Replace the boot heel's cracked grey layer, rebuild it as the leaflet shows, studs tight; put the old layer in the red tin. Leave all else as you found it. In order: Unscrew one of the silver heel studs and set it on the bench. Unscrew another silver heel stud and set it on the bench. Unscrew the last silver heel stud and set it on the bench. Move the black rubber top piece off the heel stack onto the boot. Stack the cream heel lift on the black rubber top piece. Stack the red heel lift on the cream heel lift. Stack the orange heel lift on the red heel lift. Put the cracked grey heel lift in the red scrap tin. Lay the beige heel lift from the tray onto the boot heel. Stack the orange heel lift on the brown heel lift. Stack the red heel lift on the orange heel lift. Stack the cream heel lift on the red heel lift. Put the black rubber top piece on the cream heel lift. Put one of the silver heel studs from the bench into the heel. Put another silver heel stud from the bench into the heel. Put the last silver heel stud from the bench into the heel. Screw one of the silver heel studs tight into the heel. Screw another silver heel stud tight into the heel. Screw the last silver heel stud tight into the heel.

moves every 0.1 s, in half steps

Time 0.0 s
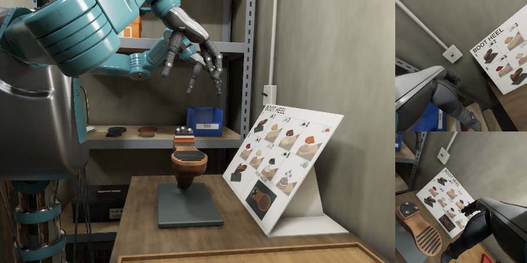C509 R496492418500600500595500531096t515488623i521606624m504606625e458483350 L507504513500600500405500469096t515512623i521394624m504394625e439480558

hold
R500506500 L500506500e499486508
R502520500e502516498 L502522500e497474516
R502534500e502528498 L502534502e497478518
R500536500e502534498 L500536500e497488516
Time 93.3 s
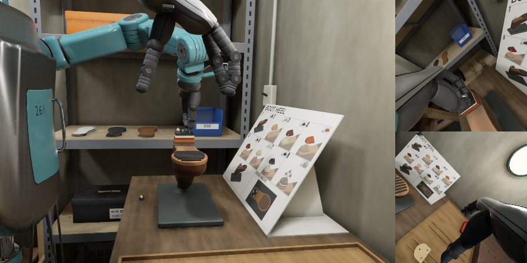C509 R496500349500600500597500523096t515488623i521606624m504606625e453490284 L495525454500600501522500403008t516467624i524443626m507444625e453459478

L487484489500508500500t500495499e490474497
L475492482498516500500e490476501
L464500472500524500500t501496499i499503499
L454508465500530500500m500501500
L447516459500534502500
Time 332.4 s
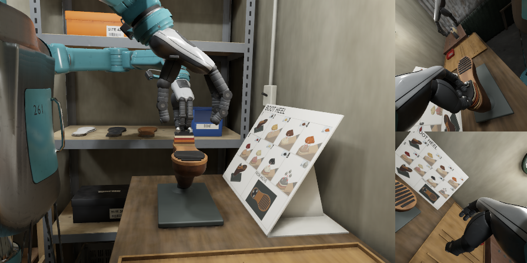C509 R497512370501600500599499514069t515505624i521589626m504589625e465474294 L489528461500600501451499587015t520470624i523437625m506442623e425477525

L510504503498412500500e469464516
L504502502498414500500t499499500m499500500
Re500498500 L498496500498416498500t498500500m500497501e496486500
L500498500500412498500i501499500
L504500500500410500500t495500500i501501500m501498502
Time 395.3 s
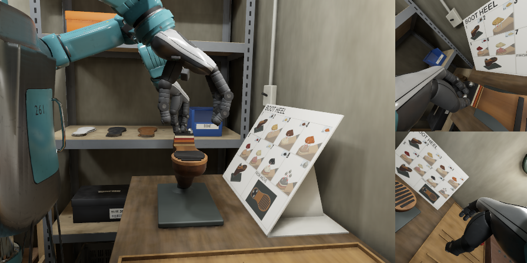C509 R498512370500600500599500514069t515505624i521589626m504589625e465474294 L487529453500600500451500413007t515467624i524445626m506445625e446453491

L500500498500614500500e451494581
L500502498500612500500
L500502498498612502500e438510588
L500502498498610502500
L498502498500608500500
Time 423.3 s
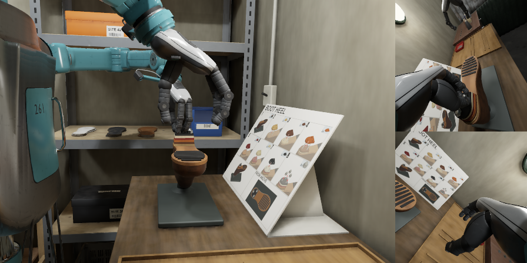C509 R498512370500600500599500514069t515505624i521589626m504589625e465474294 L487529452500600501437499578007t517466625i524444626m506444625e426477525

L500504498498598502500t497488497i498506498m500505498
L500504498498604502500t497488496i498507497
L500504498498610500500t496487496i498508497m500506498e564522442
L498504498498612500500t496486495m500506497
L498504498498614500500t495485495i498509497
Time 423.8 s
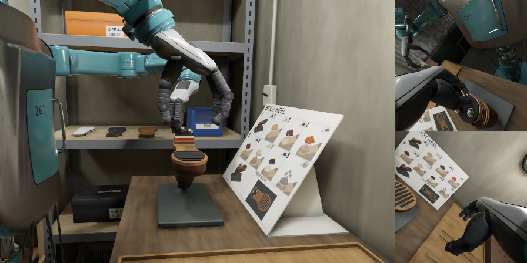C509 R498512370500600500599500514069t515505624i521589626m504589625e465474294 L487529453500600501523499597006t519465625i524443626m506445625e440483513

L498504498498600502500t495484494i498510496m500506497e559502420
L498502498498560502500
hold
Lt492484494
hold
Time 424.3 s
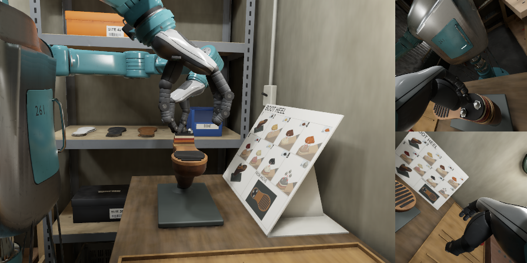C509 R498512370500600500599500514069t515505624i521589626m504589625e465474294 L487529452500600500572500570005t520465625i524443626m505446625e448483502

L498500498500496500500t494489497i499507498m500503499
L498498498500482500500t499497500i500502500m500501500
L498496498498462500500t500501500i500499500m500499500
L500496500498434500500t500501500i500498500m500498500
L500498500498412500500t500501499i500497500m500497500e450494565
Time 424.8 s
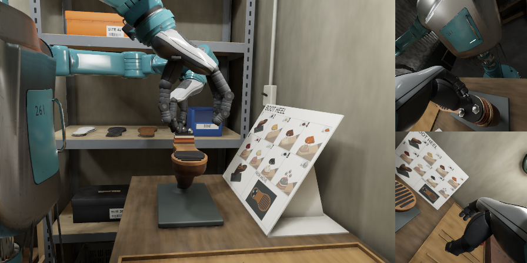C509 R498512370500600500599500514069t515505624i521589626m504589625e465474294 L487529452500600502550499587009t520468625i524442626m505445625e444483508

L500498500498404500500t500502499i500497500m500497500
L500498500498402498500t499504499i500494500m500493500
L502498500498400498500t497503500m501493500e439476554
L502498500496402498500t496501500i500497499
L502498500496408498500
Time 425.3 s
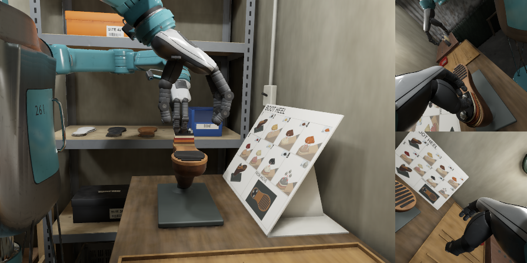C509 R498512370500600500599500514069t515505624i521589626m504589625e465474294 L487529452500600502464498593020t518471624i524436626m506436625e429478523

L502498500498414498500
L502498500498418500500t499500500
L500500500498418500500t499500500e498492500
L500500500500414498500
L502500500500408498500
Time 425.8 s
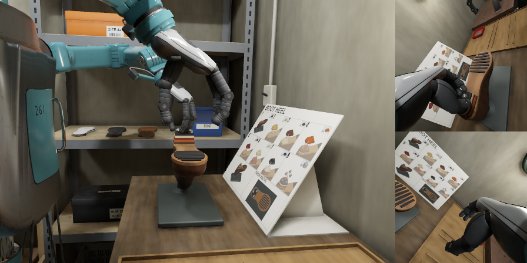C509 R498512370500600500599500514069t515505624i521589626m504589625e465474294 L487529452499600501409499542020t515471624i524436625m506436625e426473524

L504500500500414498500t500495500i500503500m500504500
L504506504500434498500
L502510504500460500500t500495500i500504500m500503501
L500508504500482502500t499500500i500504501m500503501
Lm500504501
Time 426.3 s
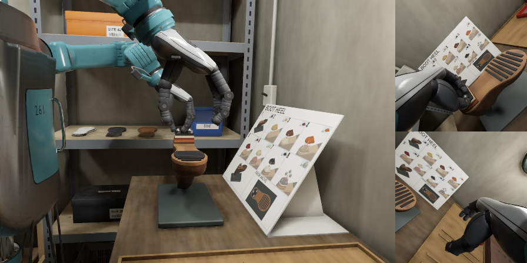C509 R498512370500600500599500514069t515505624i521589626m504589625e465474294 L487529452501600500400501493012t516467625i524440625m506441625e434472518

Li500505500m500505500
Li500507500m500501500
L498506500500514502500i500507500
L498506500500546502500t500497499i499502499m500502499e472504526
L498506500498572504500t500490497i498504497m500505498
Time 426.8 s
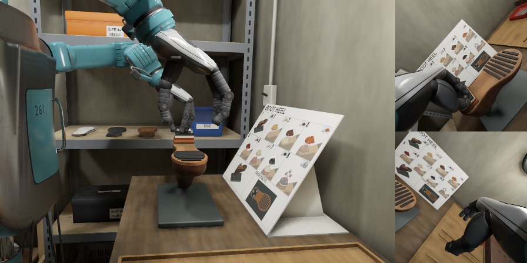C509 R498512370500600500599500514069t515505624i521589626m504589625e465474294 L488529452501600501400501507009t516468625i525445627m506444625e431472520

L498508500498582504500t500491498i499503498m500503499
L500506498498568502500t500493498i499505498
L500506498498538500500i499506498
Lt497493498
Lt497491498i498507498
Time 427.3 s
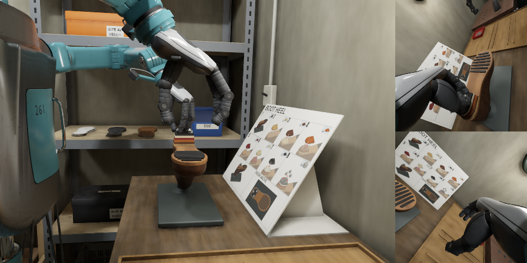C509 R498512370500600500599500514069t515505624i521589626m504589625e465474294 L488529453501600500413500550006t518467624i524444626m506446624e425474525

hold
Lt496489497i498507497m500503499
hold
L498506498500516502500t496487496i498509497
L498506498500544502500
L498506498498566502500t496486495i498510496m500504498
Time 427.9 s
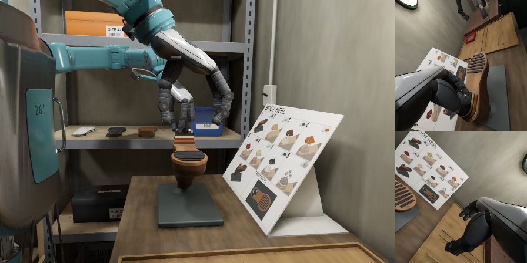C509 R498512370500600500599500514069t515505624i521589626m504589625e465474294 L488529453500600501425499566005t519465624i524443626m506446625e425474525

L498506496498576502500
L498504494498564500500e515516491
L498504494498536500500t491491496m501502499
L498506496498512500500t492496499i498509497m501499501
Lt494498500i498508498m501498501
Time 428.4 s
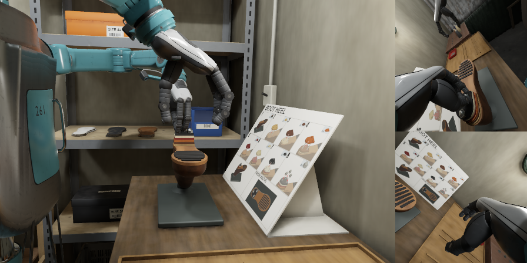C509 R498512370500600500599500514069t515505624i521589626m504589625e465474294 L488529453501600501452500588003t517464624i524443626m506449624e427477524

L496506496
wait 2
Lt499498499i499504498m500498501
L496504496t500499500i500501500m500499500
L496498496t500501500i500499500
L496494496t500502500i500498500m500498500
L496482496t500503500i499498500m500497500
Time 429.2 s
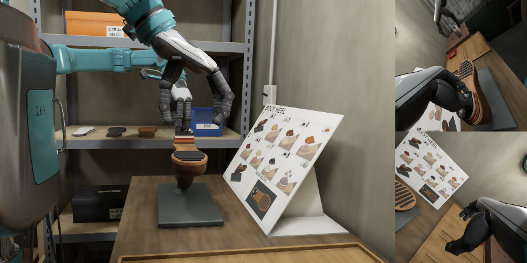C509 R498512370500600500599500514069t515505624i521589626m504589625e465474294 L488528453500600501453499588007t515467624i525440627m505448624e427477524

L496472496t499500500i500501500m501500500
L498468496498494500500t500504500i500496500m500495500
L502476500500486500500t500509500i500490499m500486501
L502480502500478500500t500515500i499485499m500481501
L502482500498468500500t500518500i499483499m500479501
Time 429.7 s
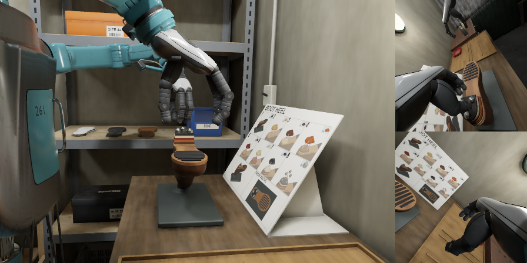C509 R498512370500600500599500514069t515505624i521589626m504589625e465474294 L487522452500600500445500583027t515476624i524431626m506434625e426474525

L500482500498464500500t500517500i500484499m500481500e488472505
L500482502500464500500t501510500
L502482504500464500500i500495500
L502484504500464500500
L502484504500464500500
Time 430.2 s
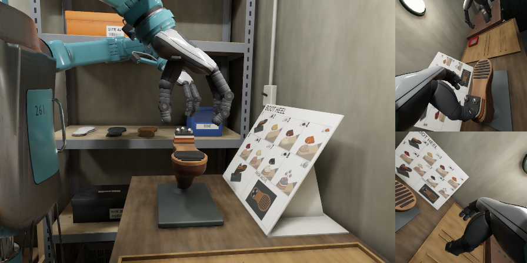C509 R498512370500600500599500514069t515505624i521589626m504589625e465474294 L488517453500600500420500561060t515491624i524416625m506416625e424467525

L502484504500464500500
L502484506500464500500
L505486508500464500500
L505488510500464500500e503478490
L505488512500464500500
